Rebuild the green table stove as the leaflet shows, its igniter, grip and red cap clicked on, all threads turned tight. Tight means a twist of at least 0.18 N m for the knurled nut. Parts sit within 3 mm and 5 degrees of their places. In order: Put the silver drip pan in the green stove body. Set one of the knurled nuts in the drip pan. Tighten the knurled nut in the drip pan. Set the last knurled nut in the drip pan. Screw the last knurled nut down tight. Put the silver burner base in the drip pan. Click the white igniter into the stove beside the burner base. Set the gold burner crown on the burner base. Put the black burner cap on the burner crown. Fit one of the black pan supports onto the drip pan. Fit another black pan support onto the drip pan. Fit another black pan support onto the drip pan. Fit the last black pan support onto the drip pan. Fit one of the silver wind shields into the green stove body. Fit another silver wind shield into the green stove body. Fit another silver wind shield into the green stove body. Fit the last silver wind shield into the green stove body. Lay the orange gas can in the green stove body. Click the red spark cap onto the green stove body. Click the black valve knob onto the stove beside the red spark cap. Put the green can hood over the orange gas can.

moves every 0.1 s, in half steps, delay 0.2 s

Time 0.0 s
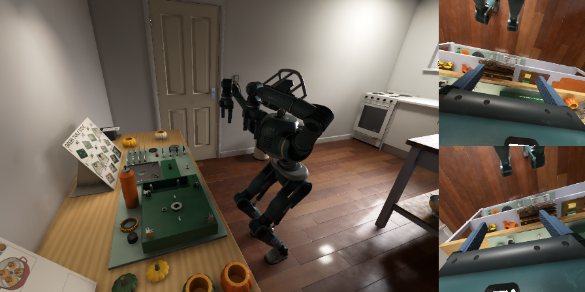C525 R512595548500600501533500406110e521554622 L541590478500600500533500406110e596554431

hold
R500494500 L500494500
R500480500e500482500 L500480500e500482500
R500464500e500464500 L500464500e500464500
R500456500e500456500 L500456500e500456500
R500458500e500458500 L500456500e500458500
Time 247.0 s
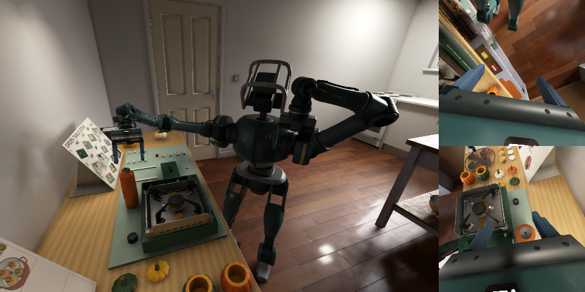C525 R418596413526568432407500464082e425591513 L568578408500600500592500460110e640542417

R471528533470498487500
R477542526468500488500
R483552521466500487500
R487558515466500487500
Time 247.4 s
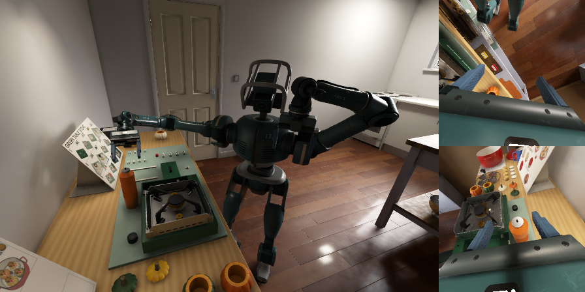C525 R411600421532547418407500464082e427595528 L568578408500600500592500460110e640542417

R490562511468500488500
R494564507468500488500
R495564504468500488500
R496560502473500490500
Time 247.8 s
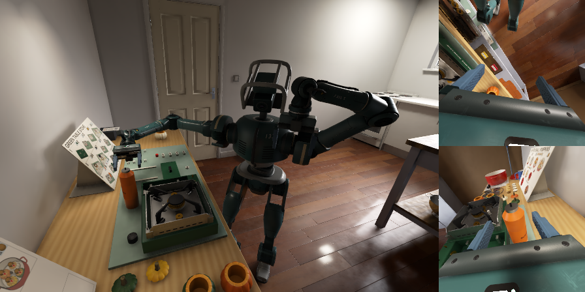C525 R408613425535522409407500464082e430596537 L568578408500600500592500460110e640542417

R496552502480500494500
R500538500485500496500
R500526500490500498500
R500516500
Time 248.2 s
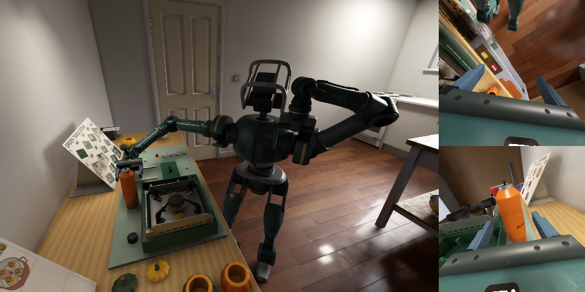C525 R408626425536503407407500464082e429598535 L568578408500600500592499460110e640542417

R502508499
hold
hold
hold
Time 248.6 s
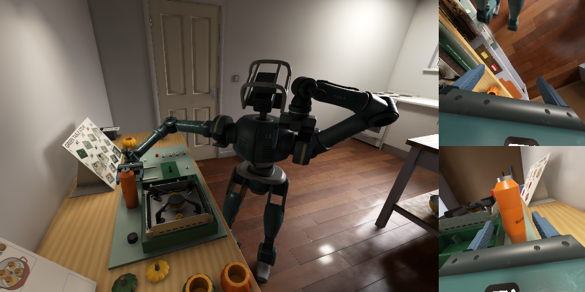C525 R408629425536500407407500464082e429599533 L568578408501600500592499460110e640542417

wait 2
R504500489
R509500476501500497500
R515498465501498497500
R516498458
R514500463
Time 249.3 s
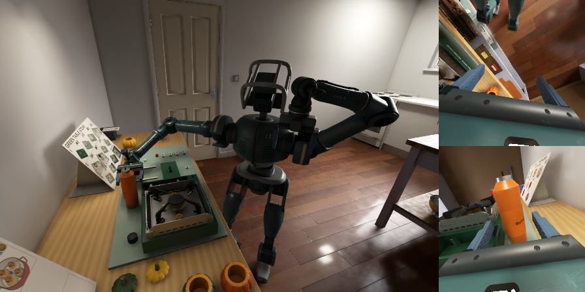C525 R409629423536500407407500464082e428599532 L568578408501600500592499460110e640542417

R510500473
R505498487
hold
hold
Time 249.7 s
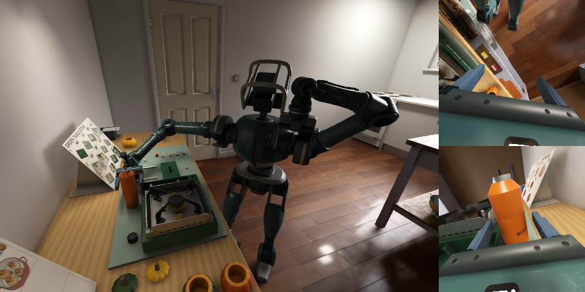C525 R412629415537500407407501463082e427601527 L568578408501600500592499460110e640542417

R500500500501500497460
R500500500502500499460
R500500500500500500460
R501500502500500500460
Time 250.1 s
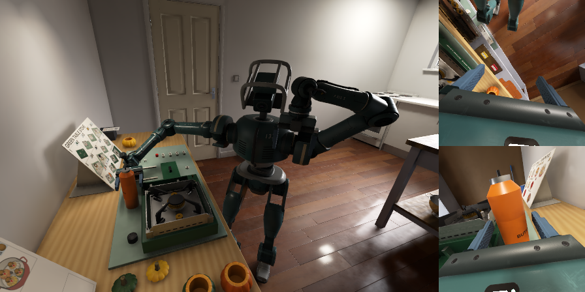C525 R412628414537500407407502463076e427601527 L568578408501600500592499460110e640542417

R500502500500500500460
R500502500500500500460
R500502500500500500490
R500502500500500500490
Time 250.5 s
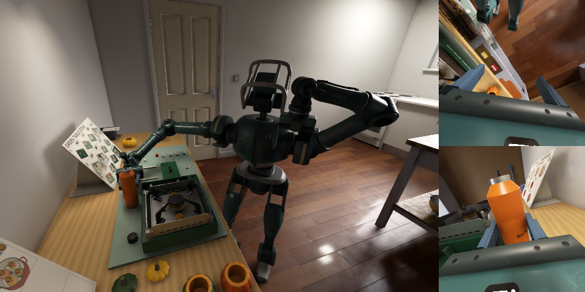C525 R412628415536500407407502464055e427601527 L568578408501600500592499460110e640542417

R500502500500500500490
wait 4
R500490500
R500480500501498502500
R503470501506492504500
R505468502511486506500
R506464504515480509500
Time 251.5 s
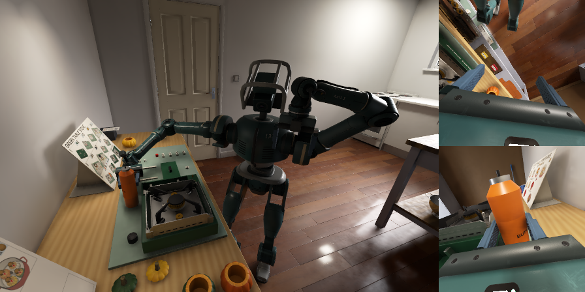C525 R412626415538502407407501462055e427601527 L568578408501600500592499460110e640542417

R509464505519476509500
R511466506521476512500
R512466508522476514500e494482472 Le500500500
R515468509522474514500
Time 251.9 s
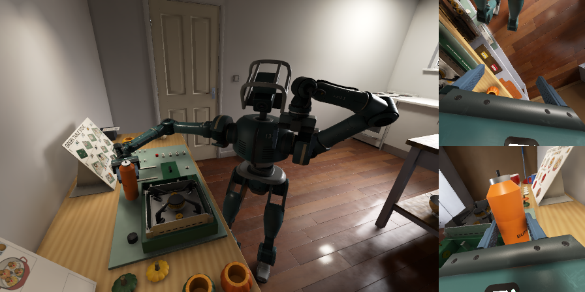C525 R414619416551517416415502448055e426599525 L568578408501600500592499460110e640542417

R518470510521474517500
R520474511519474518500
R524476513517472518500
R526482514515472519500
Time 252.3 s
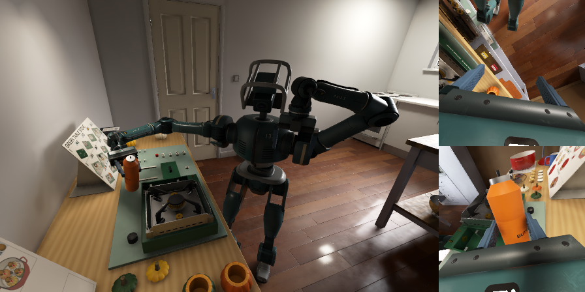C525 R417612418563537432426501432055e425595518 L568578408501600500592499460110e640542417

R529488515515474519500
R530494517516474521500
R532500518514474522500
R532506518513474523500
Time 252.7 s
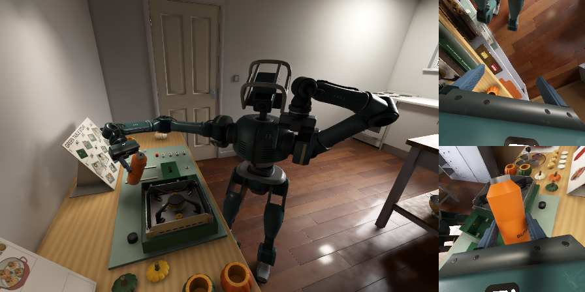C525 R423609421568555452442501419055e424592512 L568578408501600500592499460110e640542417

R530510517513472523500
R527514516511472524500
R527514516509474524500
R525516517507474525500
